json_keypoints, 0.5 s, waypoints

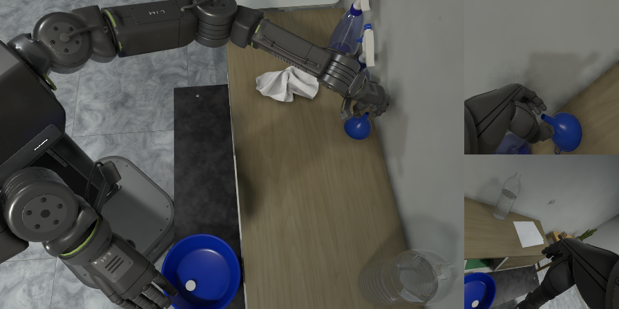R 473 34 625, 0 0 -100, 100 0 0, 81, tips 13 -10 103, 18 89 104, 3 90 105, -11 90 102, -24 88 86. L 556 640 387, 6 6 -100, -68 -72 -9, 27, tips 13 -20 104, 18 -59 105, 3 -61 105, -10 -59 102, -23 -61 92. Camera 613 83 1174, -28 29 -91, 75 66 -2
{"right": {"points": [473.5, 34.6, 745.3, 423.0, 34.5, 625.3, 523.6, 34.5, 625.2], "thumb": [12.5, -10.3, 103.3], "index": [17.8, 89.0, 104.3], "middle": [3.3, 89.6, 105.3], "ring": [-10.6, 89.9, 102.2], "little": [-23.7, 87.8, 85.8]}, "left": {"points": [549.0, 632.0, 506.9, 539.6, 622.6, 385.2, 572.1, 656.9, 389.4], "thumb": [12.7, -20.0, 104.1], "index": [17.7, -59.3, 105.3], "middle": [3.3, -60.9, 104.7], "ring": [-10.4, -59.2, 102.3], "little": [-23.4, -61.0, 91.8]}}

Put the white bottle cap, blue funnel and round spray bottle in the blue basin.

{"right": {"points": [472.9, 34.2, 745.5, 422.5, 34.2, 625.5, 523.1, 34.3, 625.5]}, "left": {"points": [548.8, 632.0, 495.1, 540.7, 624.0, 373.7, 570.8, 656.0, 377.6], "thumb": [12.8, -20.6, 104.1], "index": [17.7, -57.9, 105.1], "middle": [3.3, -58.5, 105.3], "ring": [-10.4, -58.6, 102.3], "little": [-23.3, -60.5, 91.8]}}
